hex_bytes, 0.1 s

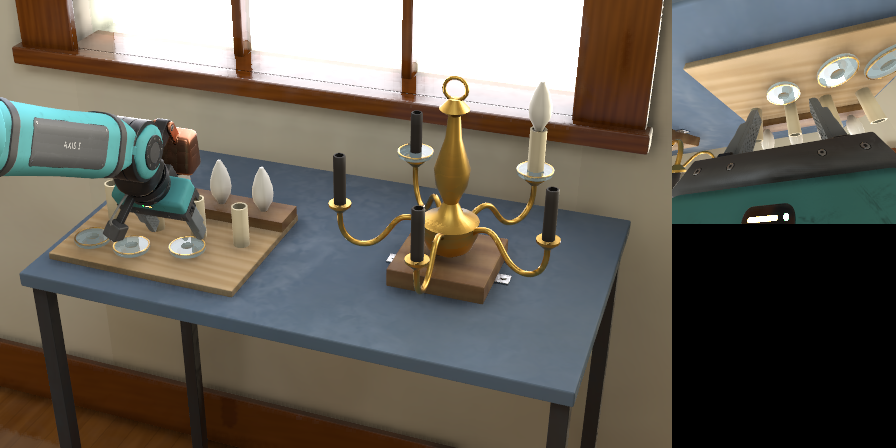R -254 837 1476, 17 84 52, -95 0 32, 68. Base. Camera 912, -1 49 87, 100 1 0

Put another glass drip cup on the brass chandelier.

80480187680080080061A800800800
